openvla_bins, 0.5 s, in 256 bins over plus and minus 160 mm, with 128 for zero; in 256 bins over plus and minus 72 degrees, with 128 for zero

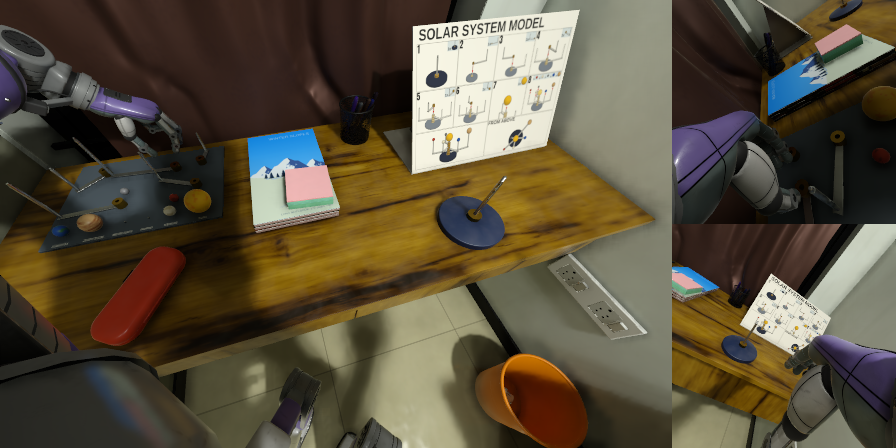R 431 123 179, -2 34 94, -9 -94 34, 96, tips 15 -12 123, 21 106 124, 4 106 125, -13 107 122. L -411 -179 552, 0 57 82, -89 38 -26, 33, tips 15 -23 124, 24 -70 125, 6 -71 125, -10 -41 66. Base. Head 30 55. Camera 418, 0 -57 -82

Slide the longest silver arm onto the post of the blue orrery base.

128 128 128 128 128 128 255 128 128 128 128 128 128 128 128 128 128 128 128 127 135 139 128 131 133 87 128 128 128 128 128 128 128 128 128 128 128 128 128 128 128 128 128
